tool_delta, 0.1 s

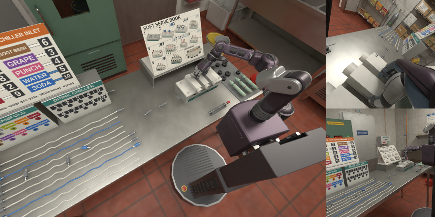R 276 753 704, 1 100 -3, -85 -1 -53, 51, tips 13 10 104, 17 69 105, 3 77 105, -10 72 102, -23 71 92. Base. Camera 1703, 3 86 52, 100 -4 0

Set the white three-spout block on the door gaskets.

R501503473500500500497t500500500i500501500m500493500r500504500l500500500 B500500500
